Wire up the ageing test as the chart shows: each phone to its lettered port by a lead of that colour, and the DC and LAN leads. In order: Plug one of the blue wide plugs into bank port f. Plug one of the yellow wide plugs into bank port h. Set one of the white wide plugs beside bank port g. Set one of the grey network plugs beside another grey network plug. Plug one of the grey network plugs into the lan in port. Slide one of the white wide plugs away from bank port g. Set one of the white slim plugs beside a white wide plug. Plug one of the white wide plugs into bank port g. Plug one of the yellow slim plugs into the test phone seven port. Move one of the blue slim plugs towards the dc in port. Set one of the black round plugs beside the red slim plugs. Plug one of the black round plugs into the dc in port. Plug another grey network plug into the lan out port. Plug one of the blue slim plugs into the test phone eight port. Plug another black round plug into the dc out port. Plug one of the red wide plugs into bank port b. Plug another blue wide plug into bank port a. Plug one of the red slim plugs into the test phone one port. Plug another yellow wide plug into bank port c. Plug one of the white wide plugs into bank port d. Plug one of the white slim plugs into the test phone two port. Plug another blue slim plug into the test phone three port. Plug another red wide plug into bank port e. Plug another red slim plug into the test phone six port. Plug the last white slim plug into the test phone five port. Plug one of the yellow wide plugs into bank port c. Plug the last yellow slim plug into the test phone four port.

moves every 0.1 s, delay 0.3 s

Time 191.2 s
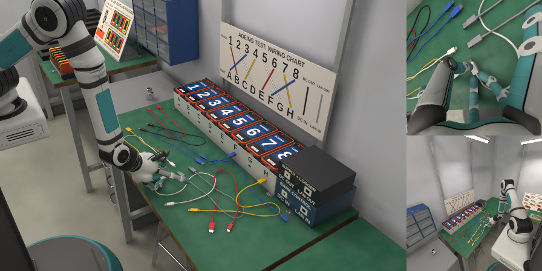C535 R464711492544577547447564445017t500483644i607465633m510513644r490513644l393465634e416563469

R498502499t500500501i495502503m500502501r500502501l506502504
R498502499t500501500i495502503m499501501r501501501l507502504
R498502499t500502499i495501503l507502504
Rt500501500i496501502m499503502r500503502l505502503
Rt500501500i497501502m498502501r502503501l504502502
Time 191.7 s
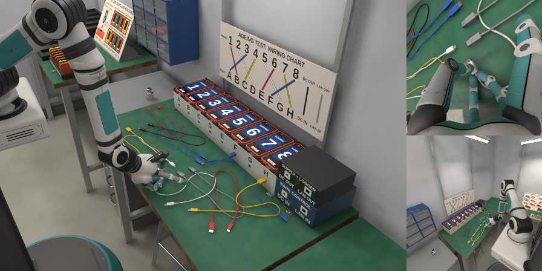C535 R463712491544577547447564445011t500485644i599468639m509509643r491509642l401468640e417564468

Rt500501500i497501502r502502501
Rt500502499i497501502l502501501
Ri496501502m498502500r502502501l501500500
Ri497501502
Rt500501500m498502501l501500500
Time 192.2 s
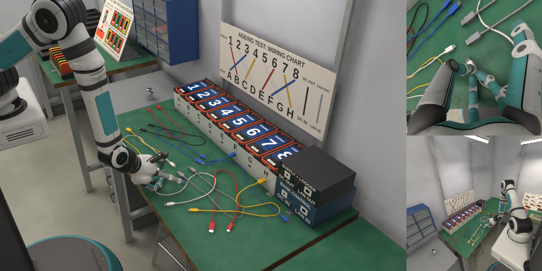C535 R463712491544577546447564444008t500487644i593470643m509507643r491508643l409471645e417564468

Rm498502501
Rr502502501
Rt500501500
R500501500
Rm498501501
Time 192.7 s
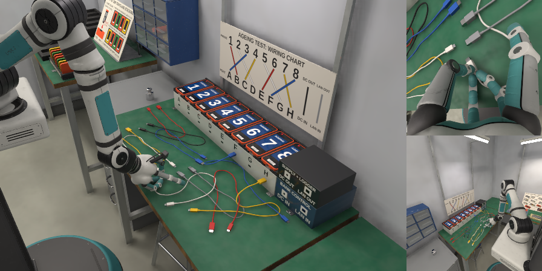C535 R463712491544577546447564444006t500489643i589471645m508507643r491507643l411471645e417564468

Rr503502501
Rt500501500m498501500
Rm498501500r503502500
Rt500501500m497501500r503502500
Rt500501500r503502500
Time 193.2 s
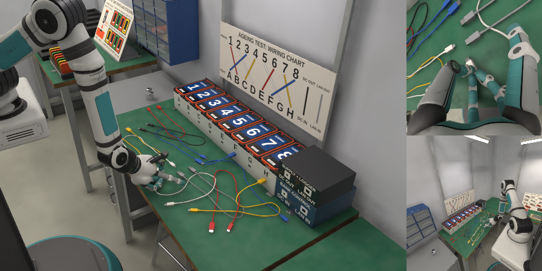C535 R463712491544577547447564445005t500490643i589471645m508506643r491506643l411471645e417564468

hold
Rr503501500
hold
Rm497501500
Rt500501500
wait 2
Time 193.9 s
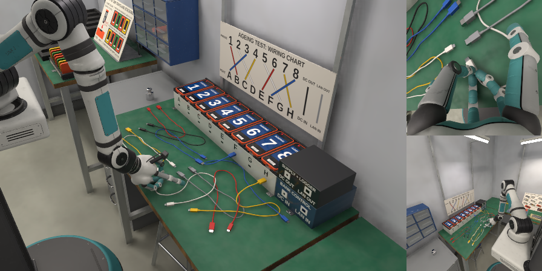C535 R463712491544577547447564445003t500491643i589471645m508505643r492506643l411471645e417564468

Rm497501500
Rr504501500
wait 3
Rt500501500
hold
Rm496500500
Rr504501500
Rt500501499
Rr504500500
